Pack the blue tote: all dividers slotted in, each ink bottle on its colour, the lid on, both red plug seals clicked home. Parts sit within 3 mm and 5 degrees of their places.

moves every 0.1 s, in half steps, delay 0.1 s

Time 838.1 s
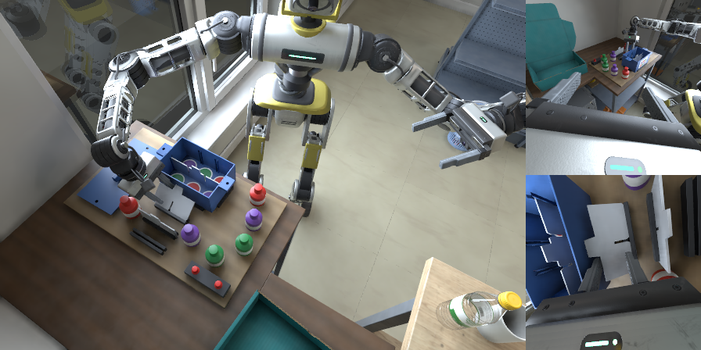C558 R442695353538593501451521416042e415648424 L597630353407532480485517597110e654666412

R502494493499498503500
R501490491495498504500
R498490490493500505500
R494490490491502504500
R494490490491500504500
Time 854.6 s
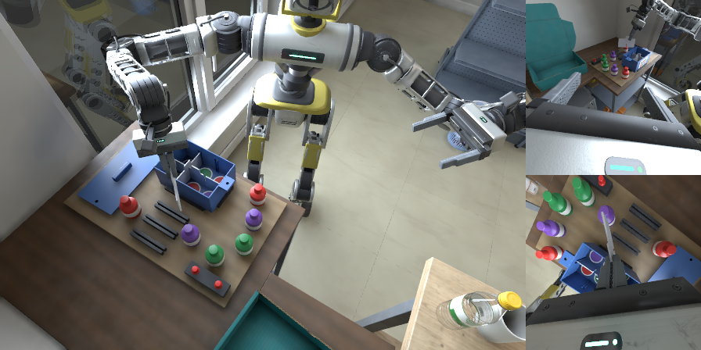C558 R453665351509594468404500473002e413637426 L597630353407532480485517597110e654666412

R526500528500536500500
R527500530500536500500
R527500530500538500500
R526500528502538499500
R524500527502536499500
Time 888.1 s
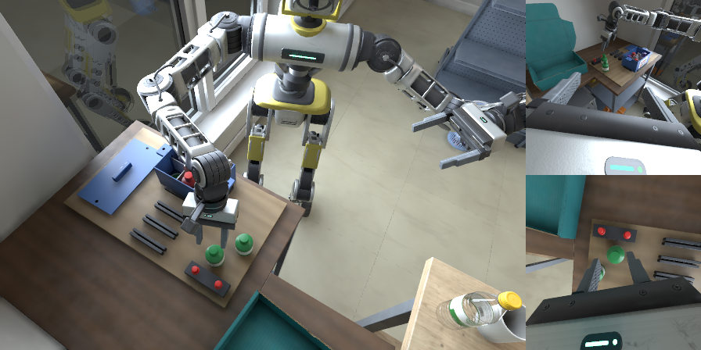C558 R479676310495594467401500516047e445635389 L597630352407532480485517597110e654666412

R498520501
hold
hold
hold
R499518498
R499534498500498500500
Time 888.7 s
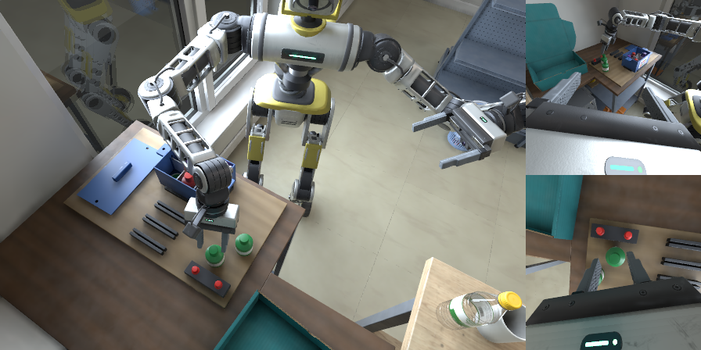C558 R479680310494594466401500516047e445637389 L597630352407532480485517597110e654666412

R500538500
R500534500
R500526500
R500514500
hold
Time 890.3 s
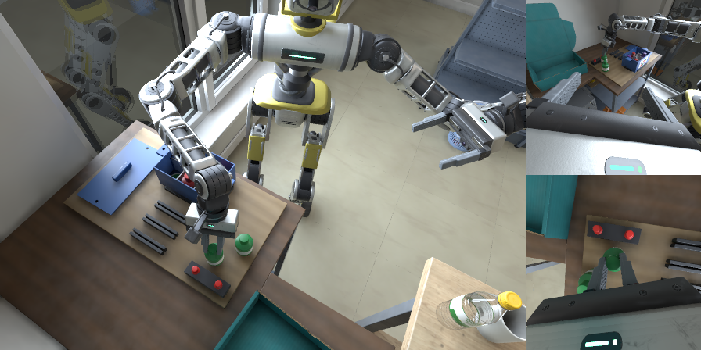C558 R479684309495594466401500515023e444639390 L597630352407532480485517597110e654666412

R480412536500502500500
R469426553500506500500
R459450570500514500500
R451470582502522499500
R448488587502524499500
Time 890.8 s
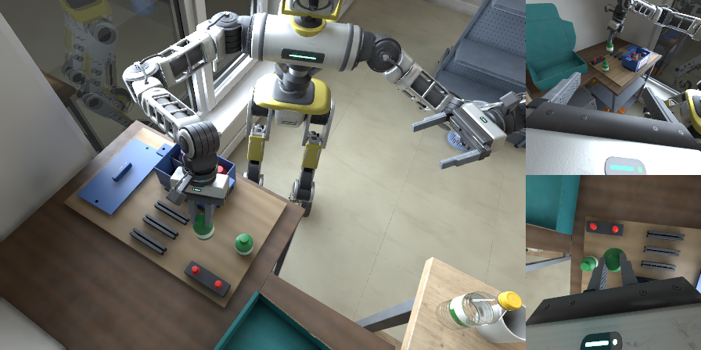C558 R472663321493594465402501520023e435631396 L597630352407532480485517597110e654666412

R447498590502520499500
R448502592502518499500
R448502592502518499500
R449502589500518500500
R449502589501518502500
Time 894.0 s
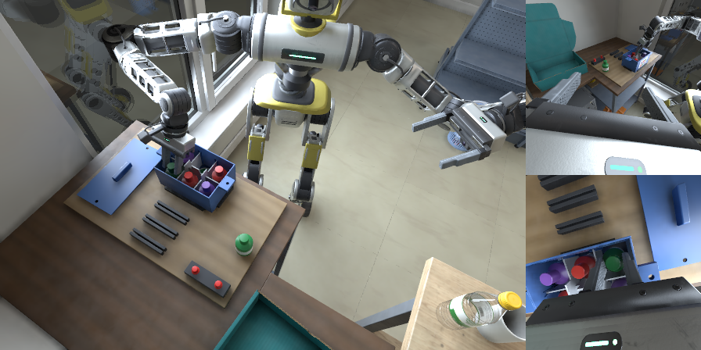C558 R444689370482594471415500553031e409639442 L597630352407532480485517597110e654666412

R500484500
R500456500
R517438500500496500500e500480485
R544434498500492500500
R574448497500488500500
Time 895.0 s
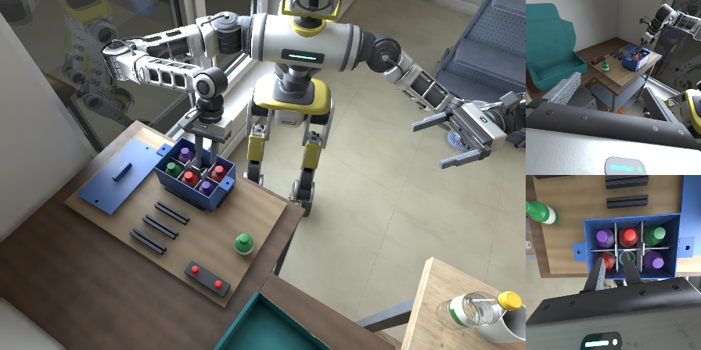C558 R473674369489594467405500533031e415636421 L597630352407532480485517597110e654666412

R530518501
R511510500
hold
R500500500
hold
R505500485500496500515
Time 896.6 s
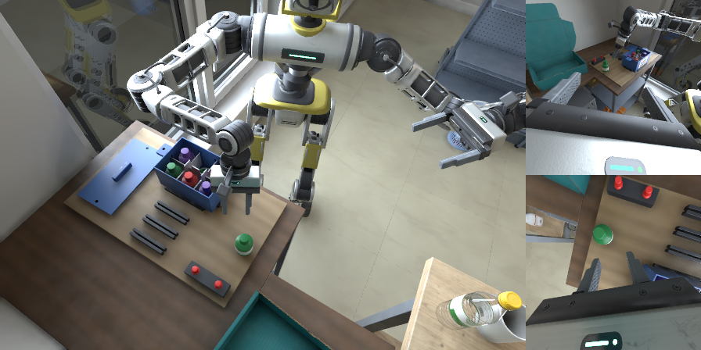C558 R493677332501595468400501500046e439637393 L597630353407532480485517597110e654666412

R519516451
R510516472
R504508488498500501500
hold
hold
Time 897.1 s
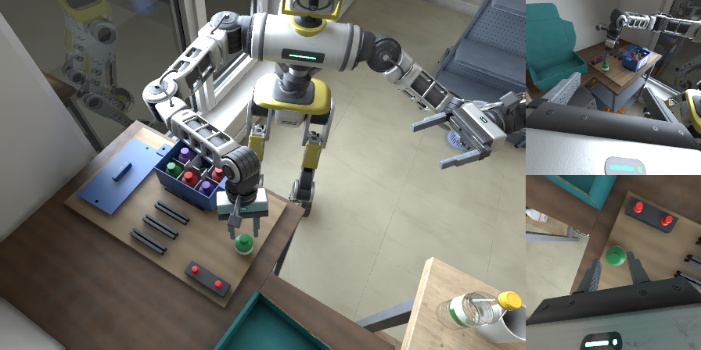C558 R498680317504595468401501489046e448638388 L597630352407532480485517597110e654666412

R500516500498500501500
R500534500
R498540501
R498534501
R500524500
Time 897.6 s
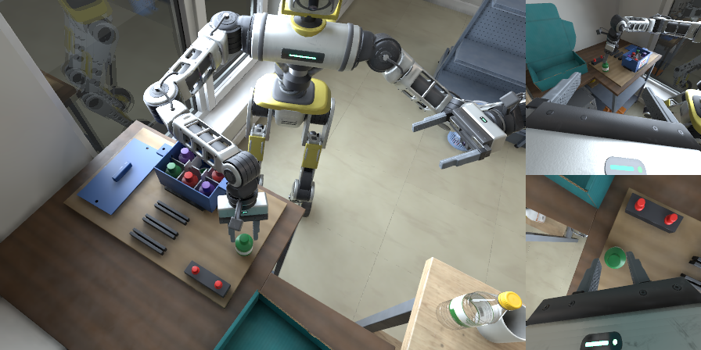C558 R498686317504594467401500489046e447641388 L597630352407532480485517597110e654666412

R501514502
R500506500
R500502500
hold
R500500500500500500467
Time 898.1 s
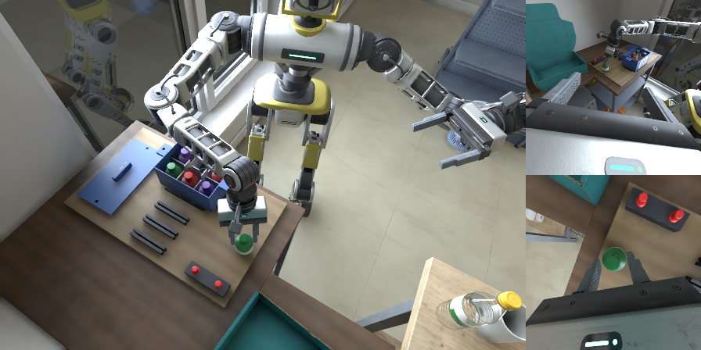C558 R498689317504594467401500489046e447643388 L597630353407532480485517597110e654666412

hold
R500502500
hold
hold
hold
R500472500
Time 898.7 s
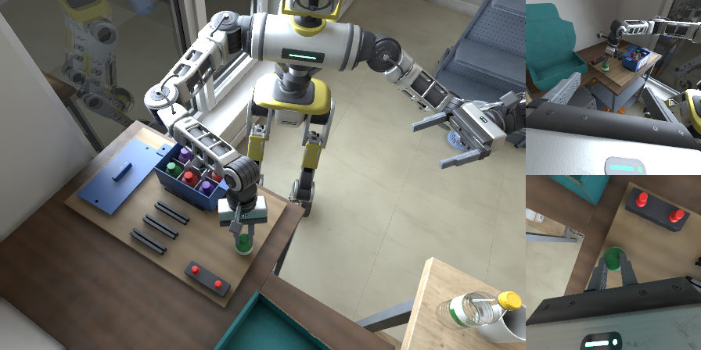C558 R498689317504594467401500489023e447643388 L597630353407532480485517597110e654666412

R499440503
R494410511
R486400525
R473410547500504500500
R462432567500508500500
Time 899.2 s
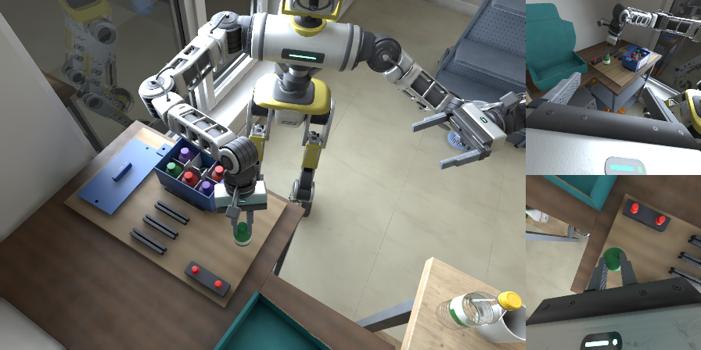C558 R497672320504594467401500489023e445635389 L597630352407532480485517597110e654666412

R453458583500510500500
R448478592500510500500
R446492597502510499500
R446500597502510499500e434498571
R446502597503510501500
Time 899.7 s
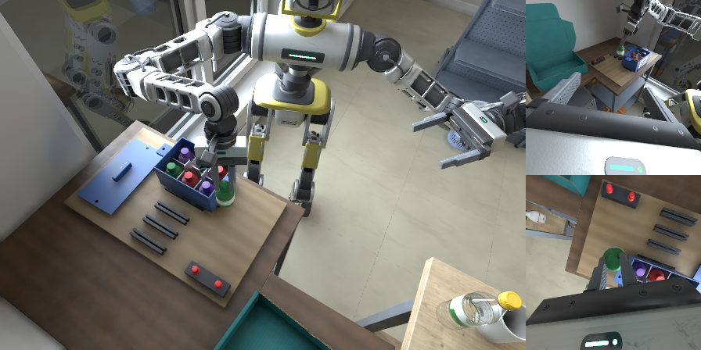C558 R484661343501594466400500497023e428631402 L597630352407532480485517597110e654666412

R447502599503510501500
R447502599502512499500
R447504594502514499500
R459508575
R472508550
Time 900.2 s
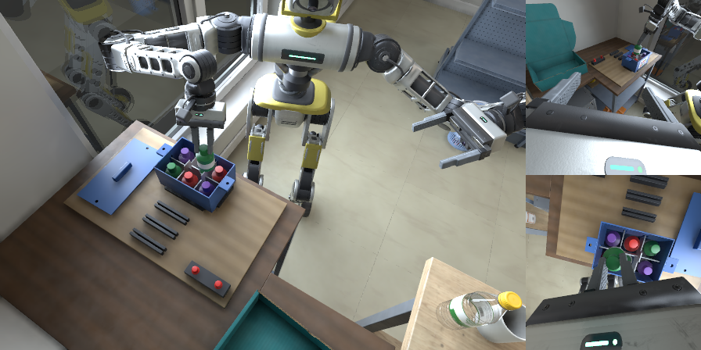C558 R469662369498594467400500508023e413632425 L597630353407532480485517597110e654666412

R486506525
hold
hold
hold
R499524498
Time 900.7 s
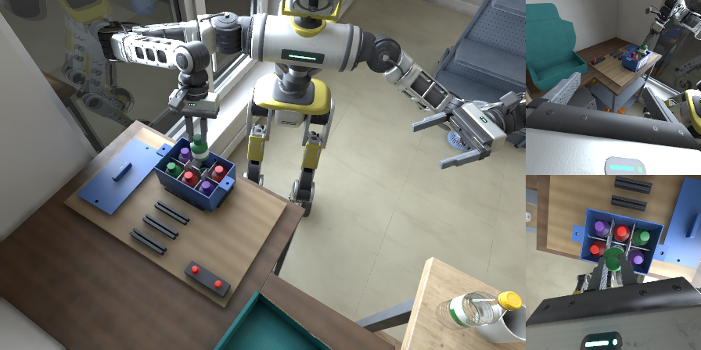C558 R466663376497594467400500509023e410632433 L597630352407532480485517597110e654666412

R499548498
R499562498
R500566500
R500566500
R501560502
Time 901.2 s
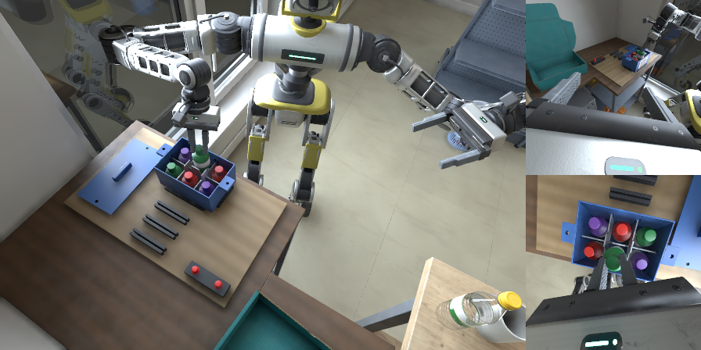C558 R465676376497594467400500509023e410636436 L597630352407532480485517597110e654666412

R501548502
R500536500
R500524500
R500514500
R500506500
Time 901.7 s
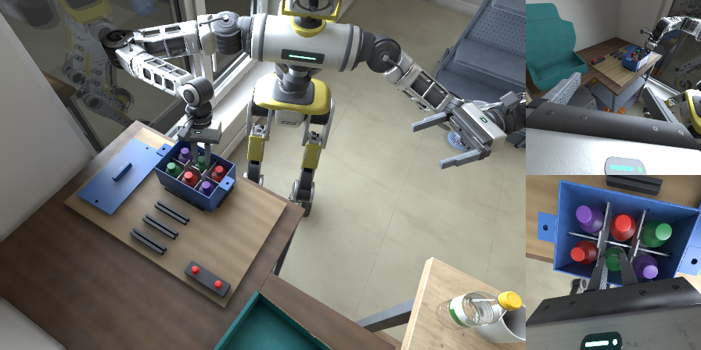C558 R465688376497594467400500509023e409640437 L597630352407532480485517597110e654666412

R500502500
hold
hold
R500502500500500500510
R500502500500500500509
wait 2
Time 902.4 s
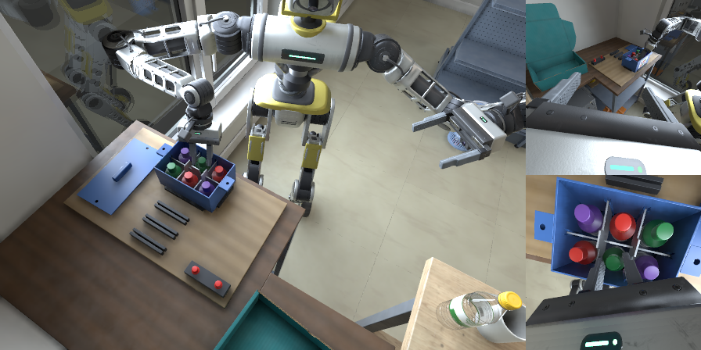C558 R465689376497594467400500509032e410640437 L597630353407532480485517597110e654666412

R500486500
R500460500e502484495
R485444500500502500513e496478510
R456448498500504500500e492478533
R428464498502510499500
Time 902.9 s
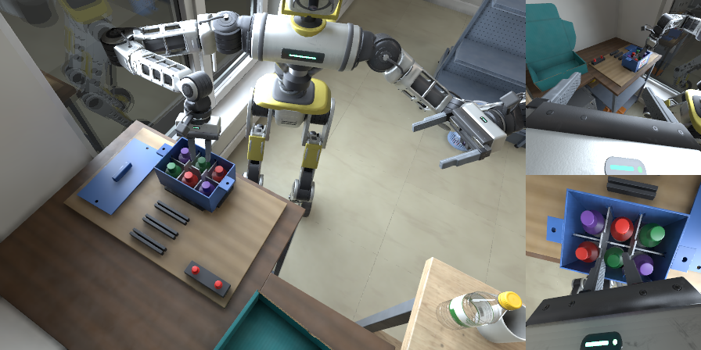C558 R464681376497594467400500510043e409637438 L598630352407532480485517597110e654666412

R411484497502518499500
R402496496500522500500
R398500497500522500500
R398500497503522501500
R398500497503520501500
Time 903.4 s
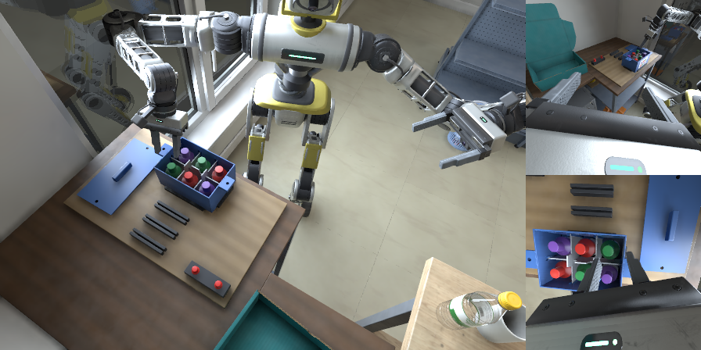C558 R440677375492595469403501525045e407634454 L597630353407532480485517597110e654666412

R395502496500520500500
R395502496500522500500
R404512497501520502500
R418532498501516502500
R442546499500510500500
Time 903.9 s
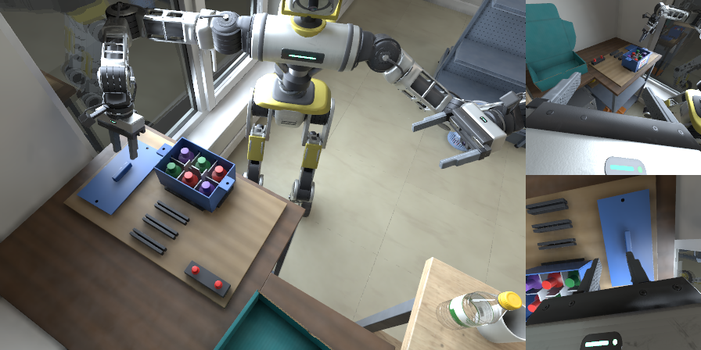C558 R412678374487595472410500544045e408633460 L597630353407532480485517597110e654666412

R472546500
R491532499
R499514498
hold
hold
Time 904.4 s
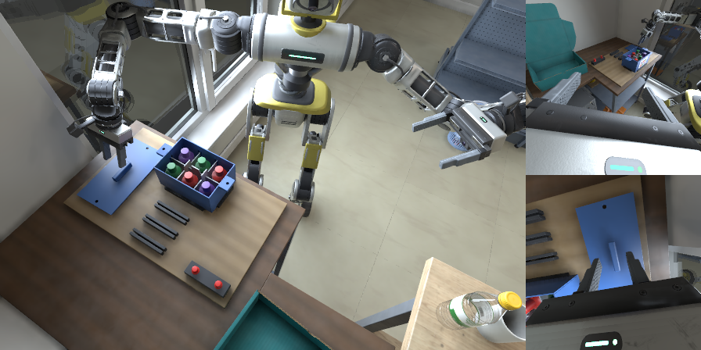C558 R404687374486595473412500548045e408634461 L597630352407532480485517597110e654666412

hold
hold
R500520500498502501500
R500538500
R501546502
R500544500
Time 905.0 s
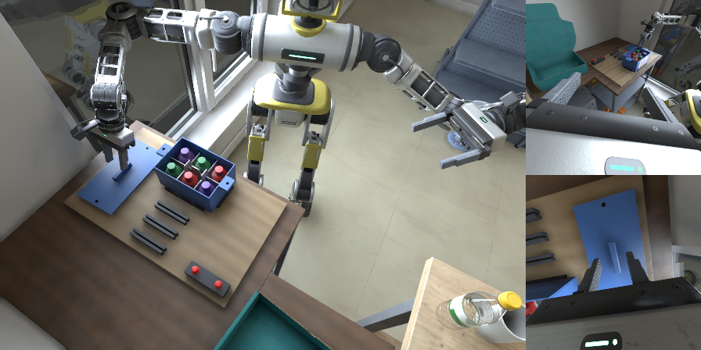C558 R404691374485595472413500548045e408634461 L597630353407532480485517597110e654666412

R500538500
R500530500
R500520500
R500512500
hold
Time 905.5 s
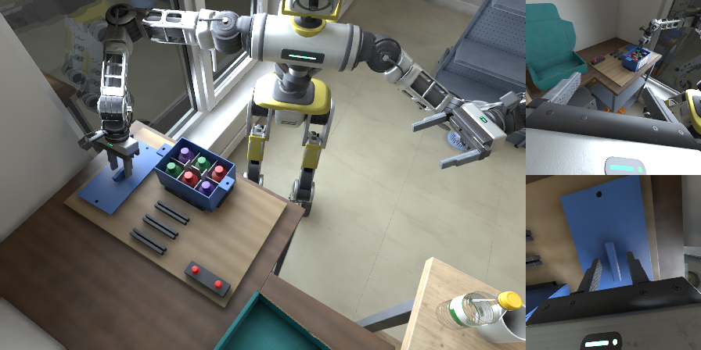C558 R404701374485595472412500548045e408635460 L597630352407532480485517597110e654666412

hold
R500500500501500502463
hold
R500500500500500500500
hold
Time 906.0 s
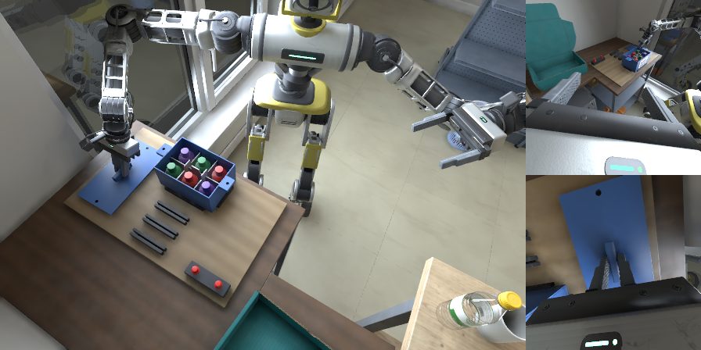C558 R404701374484595472412500548013e408635460 L597630352407532480485517597110e654666412

hold
hold
R500470500
R500436500
R502408499
R504398499
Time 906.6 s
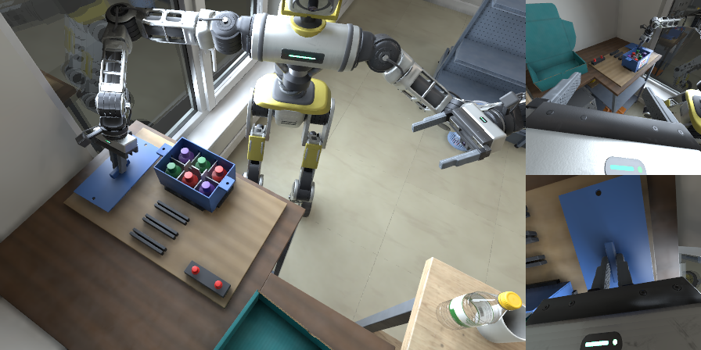C558 R404695374485595472413500549013e408634461 L597630352407532480485517597110e654666412

R514410499500492500500
R529434497500484500500
R536464494500474500500
R538486493500466500500
R543496496500462500500
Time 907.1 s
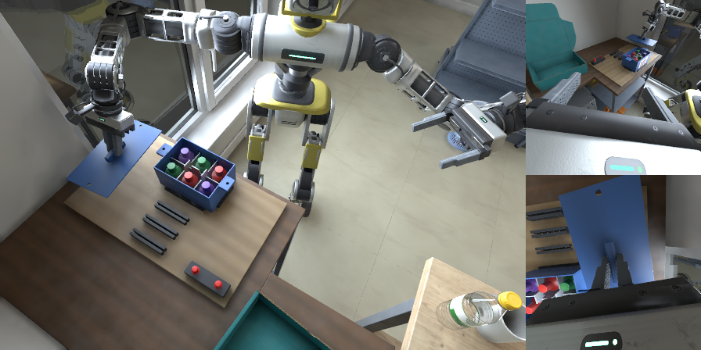C558 R409674373488595471407500538013e408633460 L597630353407532480485517597110e654666412

R548498496500462500500
R550500495499462498500
R550500495499462498500
R550500495500464500500
R550500495500464500500
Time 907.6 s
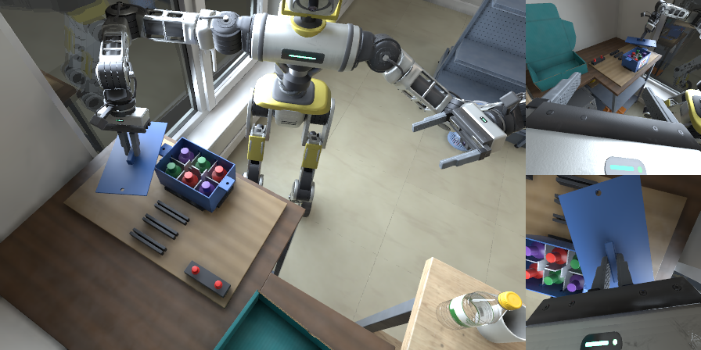C558 R422674372499595468400500502013e408633459 L597630352407532480485517597110e654666412

R550500495500462500500
R550500495500462500500
R550498495500462500500
R551498497499462498500
R549498498499462498500e500498478
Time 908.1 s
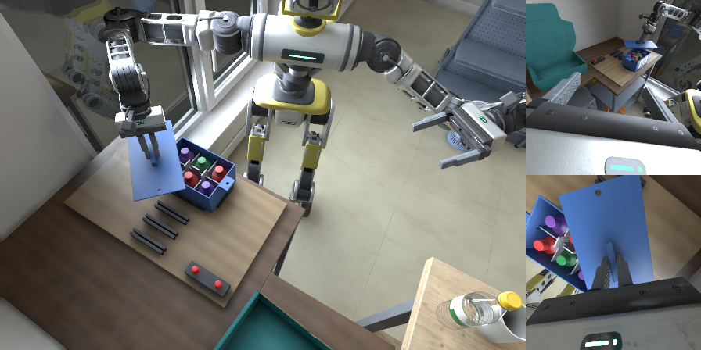C558 R436674371510595470406500467013e407635454 L597630352407532480485517597110e654666412

R549500498500464500500e501496476 Le501498502
R548500496500464500500
R551498497500462500500
R549498498500462500500
R547500499500462500500
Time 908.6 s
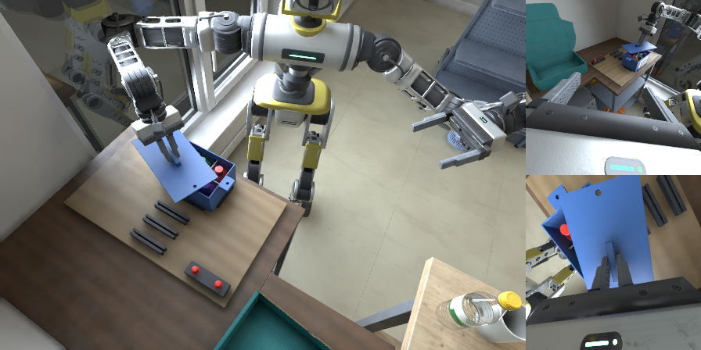C558 R450674370521595476424500435013e408635447 L597630352407532480485517597110e654666412

R536500499500464500500
R528500500499466498500
R528504500499476498500
R527506498500488500500
R519504499
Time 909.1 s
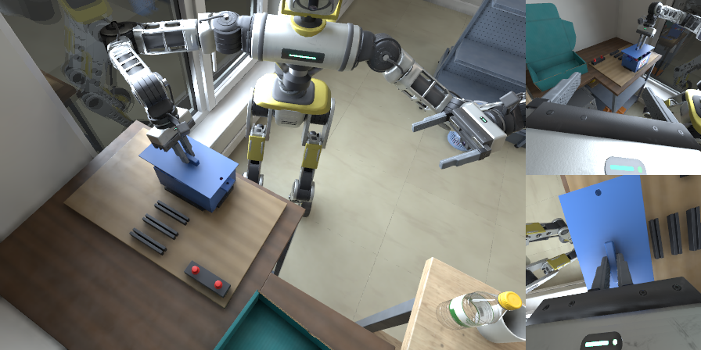C558 R460674370528595483448500415013e409636440 L597630353407532480485517597110e654666412

hold
R500500500
hold
hold
R500508500
R500518500
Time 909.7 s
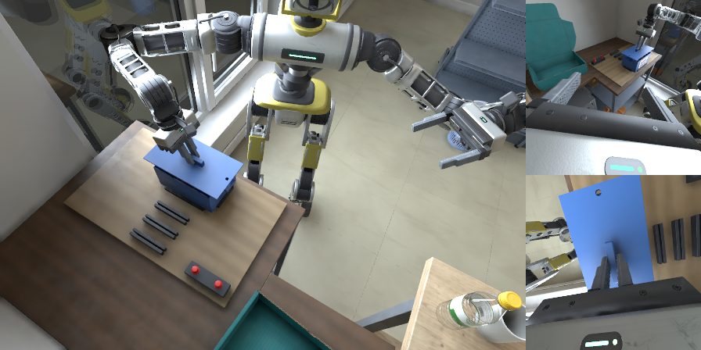C558 R462675369528595484449500414013e409637438 L597630352407532480485517597110e654666412

R500520500
R500514500
R500510500
R500508500
R500506500
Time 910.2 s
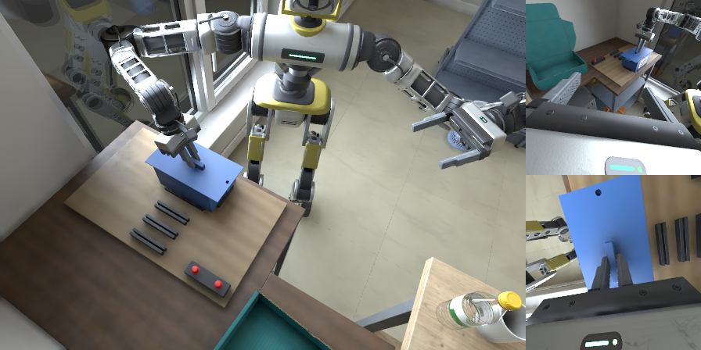C558 R462679369528595484449500414013e409637439 L597630352407532480485517597110e654666412

R500504500
hold
R500502500502500499500
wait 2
R500502500500500500517
hold
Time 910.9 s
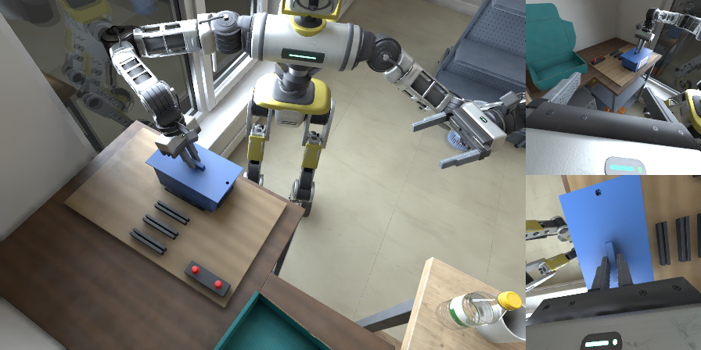C558 R462680369527595484449500414013e409638439 L597630353407532480485517597110e654666412

hold
hold
R500494500
R501470497
R501446491500502500500
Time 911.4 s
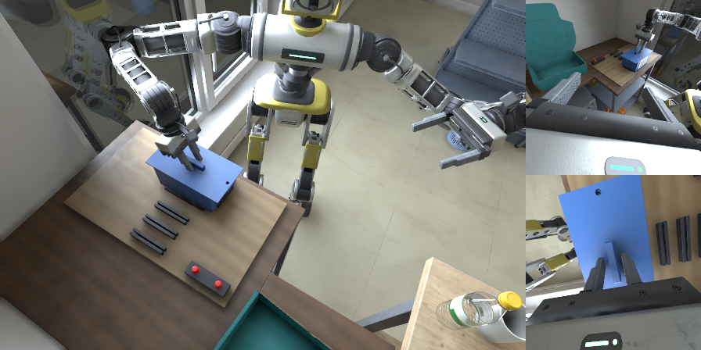C558 R462680369527595484449500414030e409638439 L597630352407532480485517597110e654666412

R502454473500512500500e504484473
R505476457500522500506
R506492444500530500500
R505498436500536500500
R505500431500538500500
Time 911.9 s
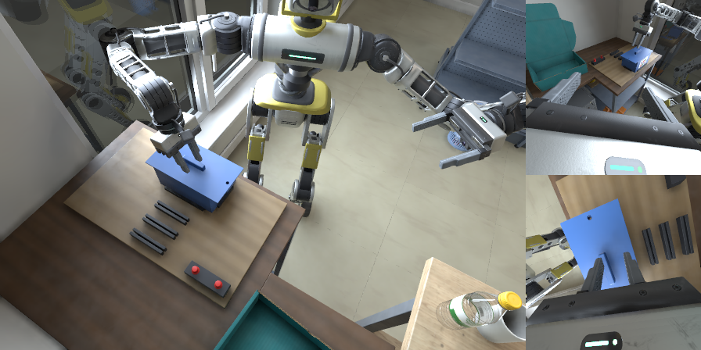C558 R463671361525595480437500422036e411635431 L597630353407532480485517597110e654666412

R506500429500538500500
R505500427500538500500
R506502429500538500500
R506502429500538500500
R506500429498538501500
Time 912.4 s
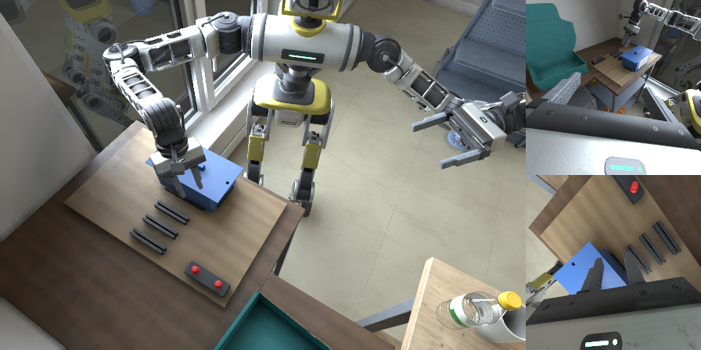C558 R464671341516595474413501450036e418635415 L597630352407532480485517597110e654666412

R506498429498538501500
R504500429498536501500
R504500429500536500500
R506500429500538500500
R507500431498538501500
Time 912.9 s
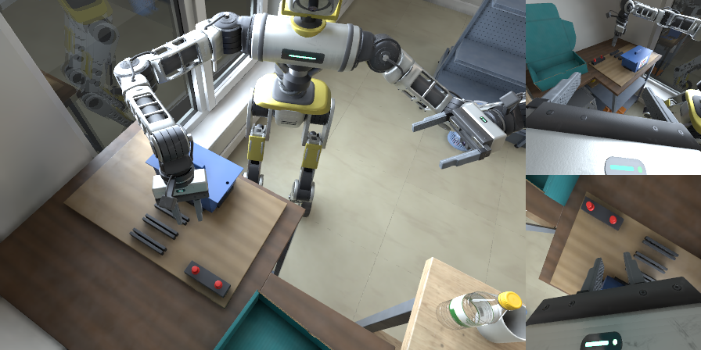C558 R466671321506595470401501484036e430634400 L597630353407532480485517597110e654666412

R506500433498538501500
R502502441500538500500
R502512450500534500500
R502544462499522503500
R504578473
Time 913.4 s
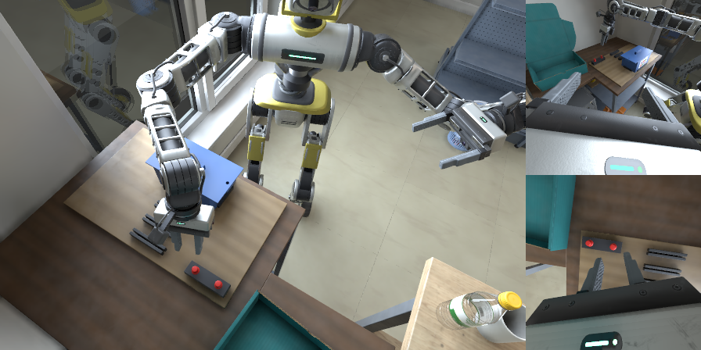C558 R467672304495595470402501519036e447632388 L597630352407532480485517597110e654666412

R500578485
R500556496
R500528500
hold
hold
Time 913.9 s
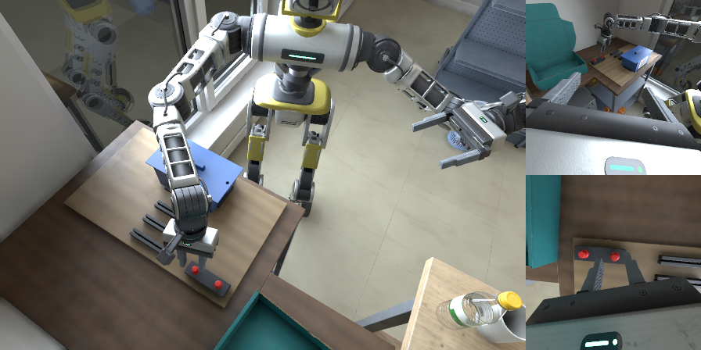C558 R468688301493595470403500523036e451639386 L597630353407532480485517597110e654666412

hold
R500516500
R500534500499500498500
R501542502
R501536502
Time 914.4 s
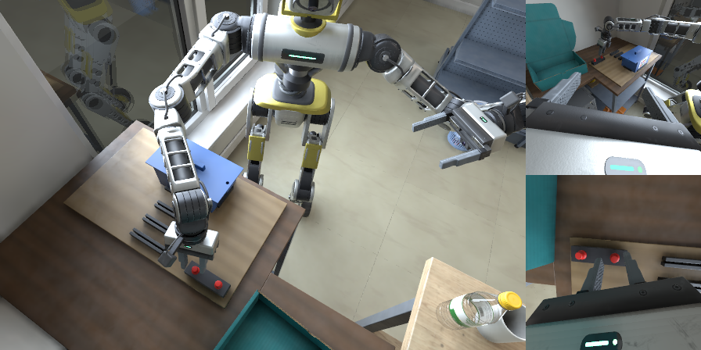C558 R468693301494595470403501523036e451641386 L597630352407532480485517597110e654666412

R500524500
R500514500
R500506500
R500502500
R500500500500500500464
